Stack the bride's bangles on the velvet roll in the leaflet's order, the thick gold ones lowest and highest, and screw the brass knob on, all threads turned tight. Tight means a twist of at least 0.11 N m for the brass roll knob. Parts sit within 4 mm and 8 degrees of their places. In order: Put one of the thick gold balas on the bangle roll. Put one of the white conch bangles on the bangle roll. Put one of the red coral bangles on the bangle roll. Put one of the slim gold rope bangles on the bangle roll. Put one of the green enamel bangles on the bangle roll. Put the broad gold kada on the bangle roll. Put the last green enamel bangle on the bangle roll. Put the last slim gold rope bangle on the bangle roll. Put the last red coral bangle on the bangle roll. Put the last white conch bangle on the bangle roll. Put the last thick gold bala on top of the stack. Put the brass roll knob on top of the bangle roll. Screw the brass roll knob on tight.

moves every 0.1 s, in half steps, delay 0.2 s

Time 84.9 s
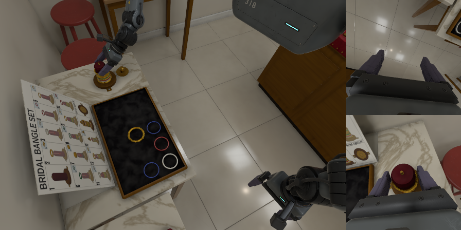C560 R421686420431565468458500591069e479579488 L579654272495600501441497580094e651564263

hold
hold
hold
R502498501
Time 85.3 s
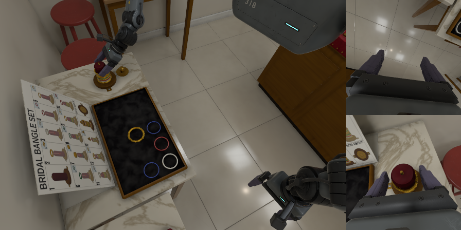C560 R421686420431565468458500591079e479579488 L579654272495600501441497580094e651564263

R513490506
R530478512
R552466514
R571462506
R578474477500496500500
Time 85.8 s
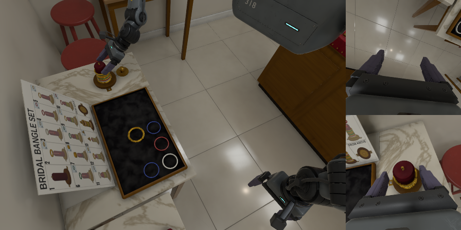C560 R428681422431565468458500591079e480574491 L578654272495600501441497580094e651564263

R579494444500492500500
R573508420500488500500e492552475
R567516412500486500500e490560468
R562516409500482500500e493562465
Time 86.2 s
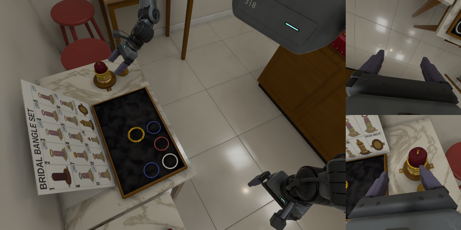C560 R445679412433566465454500589079e480578490 L579654272495600501441497580094e651564263

R565520410500480500500e497562466
R565518412500478500500e498560462
R565518412500476500500
R565518410500476500500
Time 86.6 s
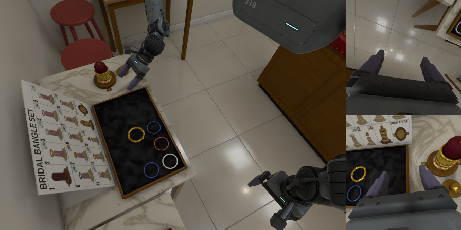C560 R459683392439566456441500581079e479591482 L579655272495600501441497580094e651564263

R565518410500476500500
R565518410500476500500
R565518412501474498500
R565518412501476498500
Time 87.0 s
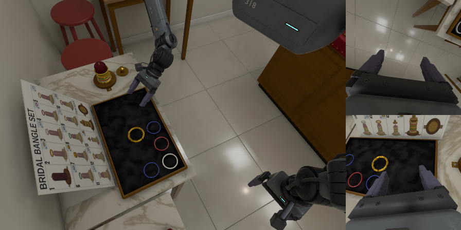C560 R473687372448566446427499569079e480604472 L579654272495600501441497580094e651564263

R565516412500478500500
R567518412500478500500e507542436
R564518414501480498500e507538434
R559516416501484498500e513536435
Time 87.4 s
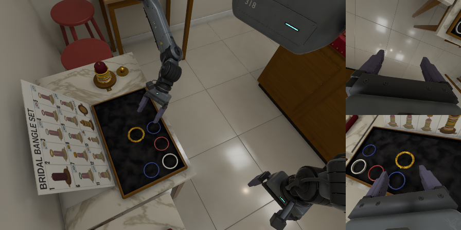C560 R488691353458566437417500555079e481614459 L579654272495600501441497580094e651564263

R557514426500486500500
R544510443500490500500
R528508464
R512504485
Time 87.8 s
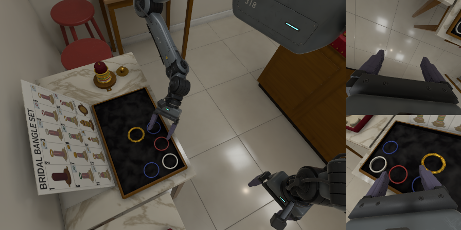C560 R500694336465566434411500546079e484621446 L579654272495600501441497580094e651564263

hold
R500500500500498500500
hold
hold
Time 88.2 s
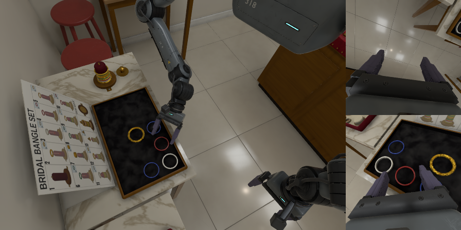C560 R501694334466566433411500545079e485622444 L579654272495600501441497580094e651564263

R496512493
R491524485
R492532483
R495538488
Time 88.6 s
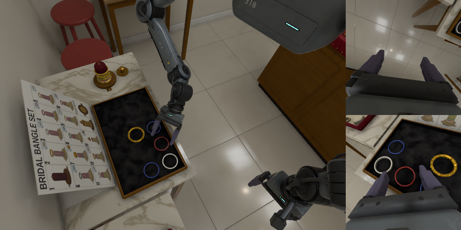C560 R500697332466566433411500545079e486623443 L579654272495600501441497580094e651564263

R498532493
R499520498
R500508500
hold
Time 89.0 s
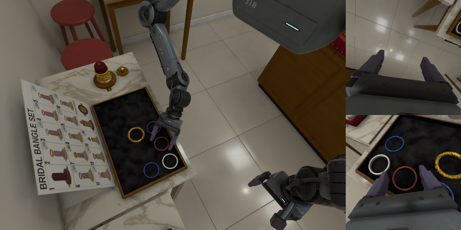C560 R500704331466566433411500545079e488625440 L579654272495600501441497580094e651564263

R500502500
hold
R499502502500500500482
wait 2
R500502500
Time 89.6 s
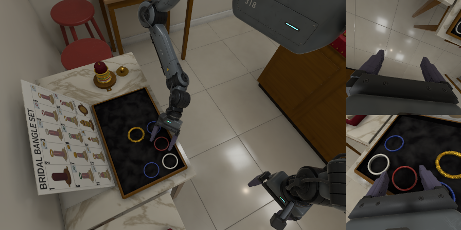C560 R500704331466566433411500545079e488625440 L579654272495600501441497580094e651564263

hold
hold
R500500500
R500488500
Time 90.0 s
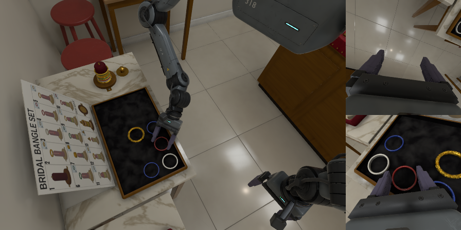C560 R500704331466566433411500545065e488625440 L579654272495600501441497580094e651564263

R498472501
R486452513500502500500
R473438530
R453446554500506500500
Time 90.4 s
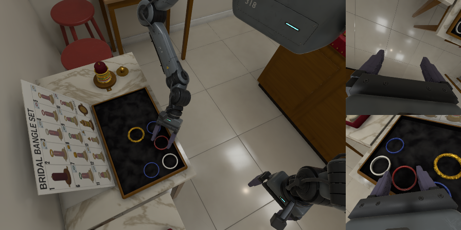C560 R499698332466566433411500546065e486623442 L579654272495600501441497580094e651564263

R435460572500512500500
R429470580500516500500
R426474582500518500500
R426476584500518500500
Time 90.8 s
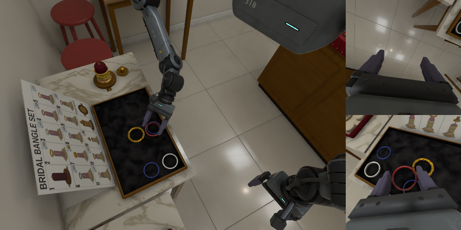C560 R486688346461566436415500552065e480613457 L579654272495600501441497580094e651564263

R426476584500520500500
R426476584500522500500
R426476584500522500500
R426474584500522500500
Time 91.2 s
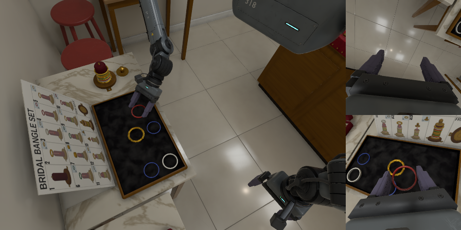C560 R470682365452567443424500565065e477601471 L579654272495600501441497580094e651564263

R426474584500524500500
R424476583500524500500
R426476584500522500500
R426476584500522500500
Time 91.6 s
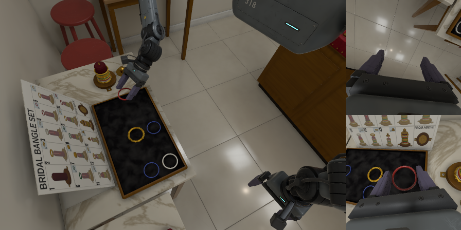C560 R453677383443567452436501577065e477588482 L579654272495600501441497580094e651564263

R426476584502522501500
R426478584501520502500
R426484584500518500500
R430490583500516500500
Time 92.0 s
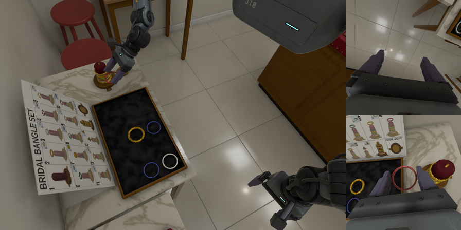C560 R437672402435566462449500586065e478575489 L579654272495600501441497580094e651564263

R435494574500512500500
R452498557500508500500
R467500537500506500500
R485502519
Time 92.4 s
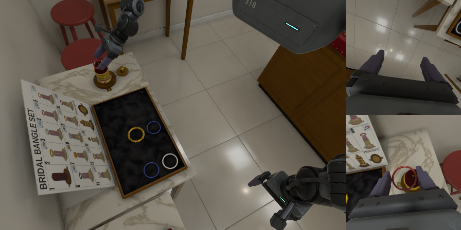C560 R423670418432566468457500590065e480567492 L578654272495600501441497580094e651564263

hold
R500500500
hold
R501502498
R501512498
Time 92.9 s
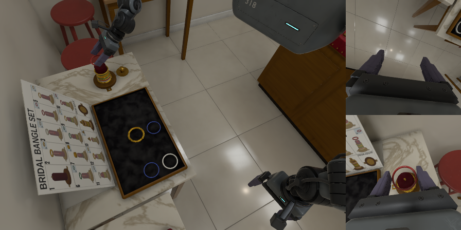C560 R421670420432566469459500591065e480566493 L579654272495600501441497580094e651564263

R502524499
R502534501
R502540501
R500542500
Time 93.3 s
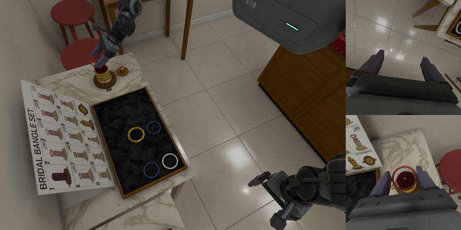C560 R422676420432566469459500591065e480570491 L579654272495600501441497580094e651564263

R501540498
R500530500
R500520500
hold
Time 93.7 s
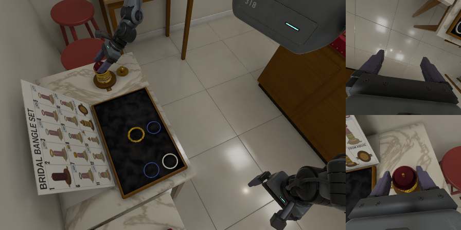C560 R422683420432566469459500591065e479576489 L579654272495600501441497580094e651564263

R500502500
hold
hold
R500500500500500500512
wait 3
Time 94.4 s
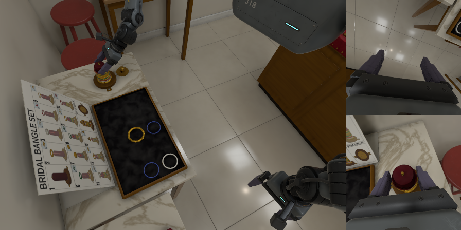C560 R422685420432566469459500591065e479577488 L579654272495600501441497580094e651564263

hold
hold
R507494504
R520484510
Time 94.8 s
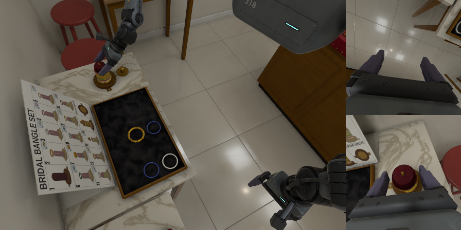C560 R422685420432566469459500591077e479577488 L579654272495600501441497580094e651564263

R540472515
R561462512
R574466493500498500500
R577482458500496500500
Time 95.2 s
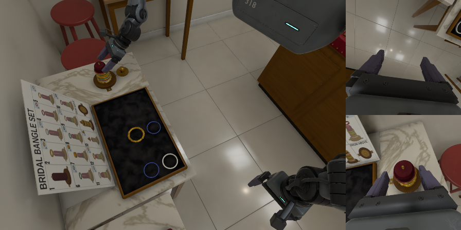C560 R430679422432566469459500591077e480571492 L578654272495600501441497580094e651564263

R572500430500494500500
R566510416500490500500e489560470
R561514413499486502500
R558514408498484501500
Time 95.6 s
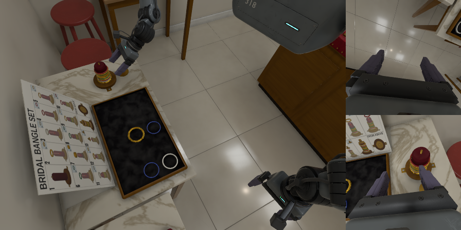C560 R446678409434567466454500589077e480578489 L579654272495600501441497580094e651564263

R561518411500482500500
R561516411500480500500
R561516411500480500500
R561516411498478499500
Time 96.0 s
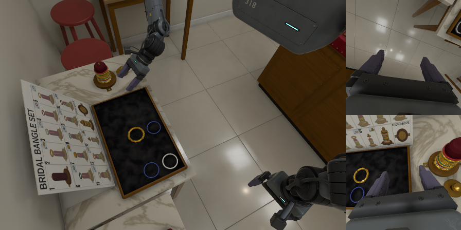C560 R459681390438566457443500582077e479592481 L579654272495600501441497580094e651564263

R562516409498478499500
R561516411500476500500e500550446
R561516411500476500500e500546444
R561516411500476500500e505544443
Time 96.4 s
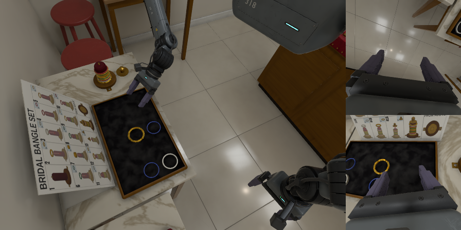C560 R473685370447566447430500571077e479604471 L579655272495600501441497580094e651564263

R563516411500476500500
R563516411498478499500
R562516413498478499500
R562516413500478500500
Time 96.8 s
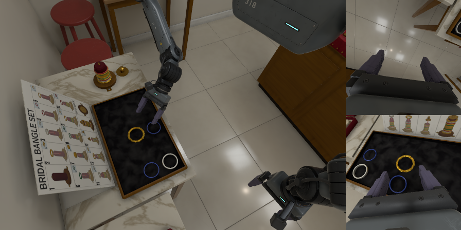C560 R486688350456565438419500558077e481614458 L579654272495600501441497580094e651564263

R561514413500480500500
R561514411500482500500
R560516415500484500500
R557514420500488500500
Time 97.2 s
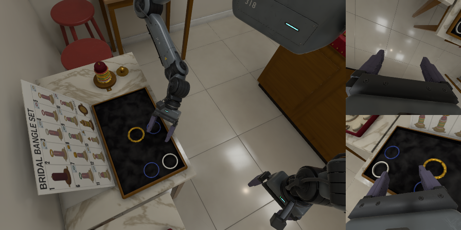C560 R500692330466565432411500545077e485622443 L579654272495600501441497580094e651564263

R547510434500490500500
R533508453
R517506476500496500500
R506502491
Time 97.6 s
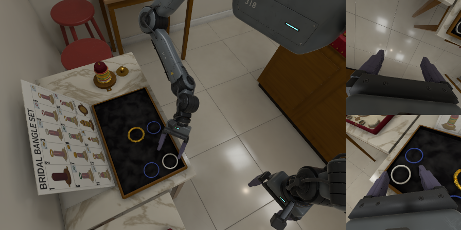C560 R510694316471565430408500538077e490627430 L579654272495600501441497580094e651564263

hold
hold
hold
R498512493
R493524486
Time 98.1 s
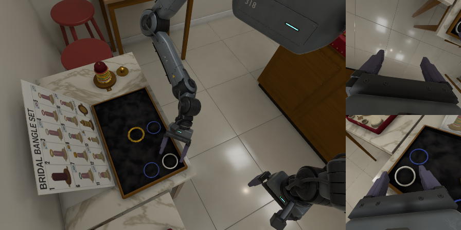C560 R511694315472565430407500537077e491627429 L579654272495600501441497580094e651564263

R494534484
R495538488
R498532493
R501520498
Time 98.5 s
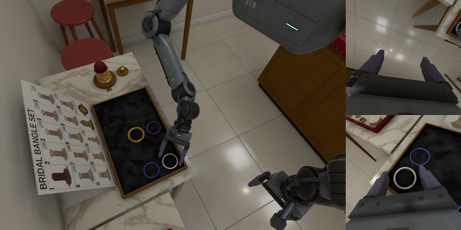C560 R510700312471565430407500537077e493629426 L579654272495600501441497580094e651564263

R500508500
hold
hold
R500502500500500500486
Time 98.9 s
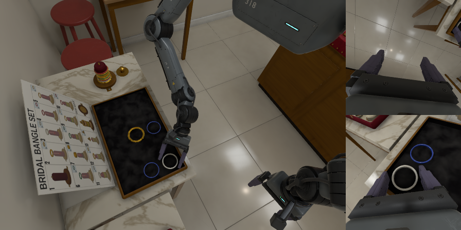C560 R509704311472565430407500537077e494629425 L578654272495600501441497580094e651564263

hold
hold
hold
hold
hold
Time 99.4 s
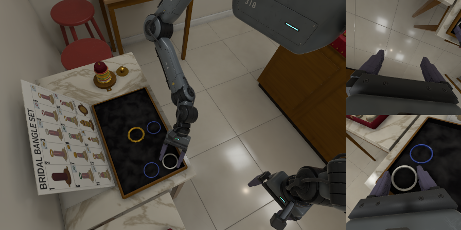C560 R509704311472565429407500537067e494630425 L579654272495600501441497580094e651564263

R499496502500500500495
R499484502
R494462507
R485442517
R467442539500502500500
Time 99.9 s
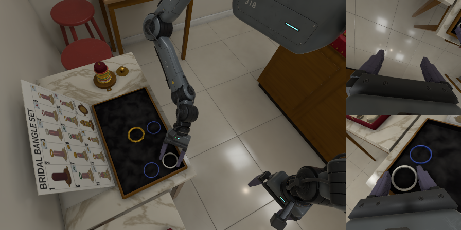C560 R509700312472565429407500537067e492628427 L579654272495600501441497580094e651564263

R448456563500508500500
R436470578500512500500
R432478583500514500500
R430480583500514500500
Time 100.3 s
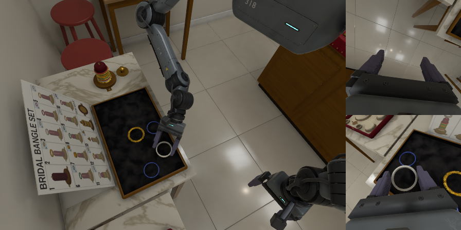C560 R497689327467565431410500543067e484622440 L579654272495600501441497580094e651564263

R430480585500516500500
R432480585500518500500
R432480583500520500500
R430480583500522500500
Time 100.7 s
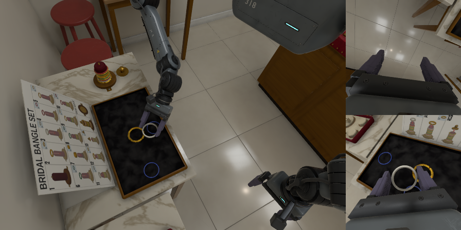C560 R482684345459565436416500554067e479613456 L579654272495600501441497580094e651564263

R430480585500522500500
R430480585500522500500
R430480585500522500500
R430480585500522500500
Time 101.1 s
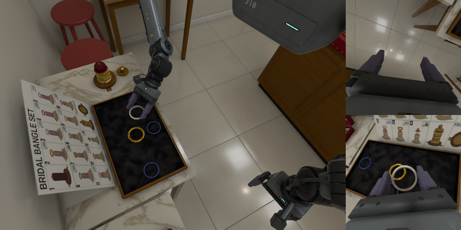C560 R468680362450565443425501566067e478602470 L579654272495600501441497580094e651564263

R430480585500522500500
R432480585502522501500
R432480585502520501500
R430480585500520500500
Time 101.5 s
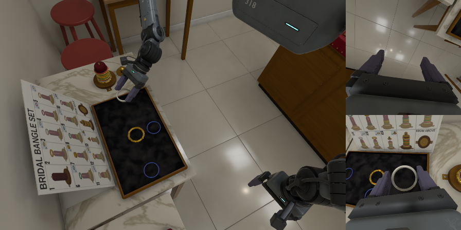C560 R453676381442565452437500577067e477590481 L579654272495600501441497580094e651564263

R429480587500520500500
R432482585500518500500
R432486585500516500500
R432490583502514501500
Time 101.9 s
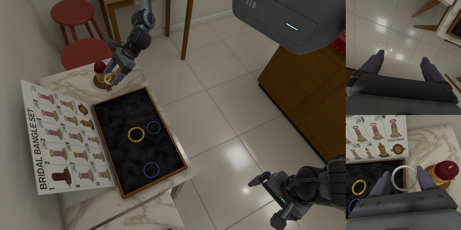C560 R438672399435565461449500586067e478576488 L579654272495600501441497580094e651564263

R435494580502514501500
R445498566500510500500
R462500548500506500500
R478502527
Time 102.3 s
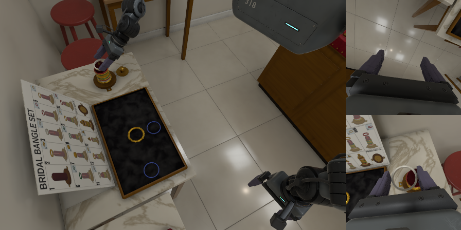C560 R424670416432566467457500590067e480568492 L579654272495600501441497580094e651564263

hold
hold
hold
hold
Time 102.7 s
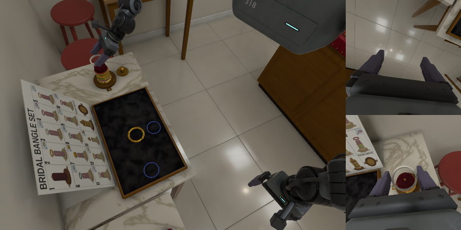C560 R421670420431566468458500591067e480566493 L579654272495600501441497580094e651564263

R502516501
R502534501
R502546499
R501548498
R500538500
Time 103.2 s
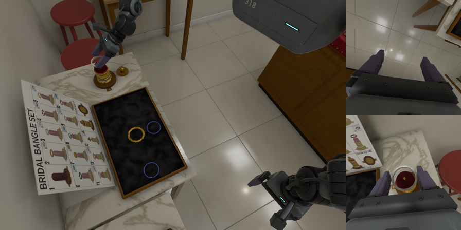C560 R422675420431566468458500591067e480571491 L579654272495600501441497580094e651564263

R499526502
R499514502
hold
hold
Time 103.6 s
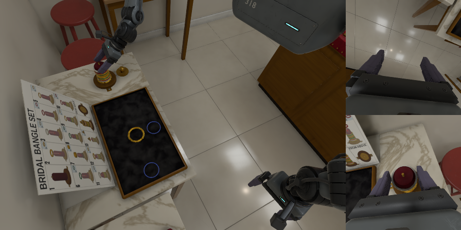C560 R422683420431566468458500591067e479576489 L579654272495600501441497580094e651564263

hold
R502500501500500500521
hold
R500500500
hold
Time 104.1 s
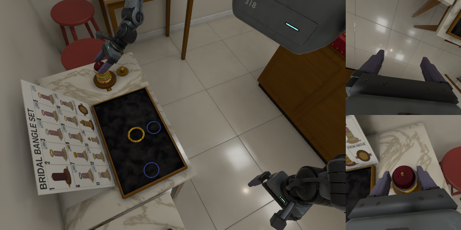C560 R422683420431566468458500591067e479577489 L579654272495600501441497580094e651564263

hold
hold
hold
hold
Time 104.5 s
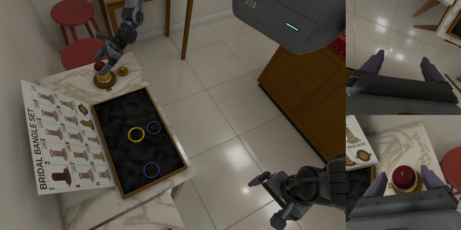C560 R422683420431566468458500591088e479577489 L579654272495600501441497580094e651564263

R508494502
R521484508
R540478506
R560472493
R569480465500498500500
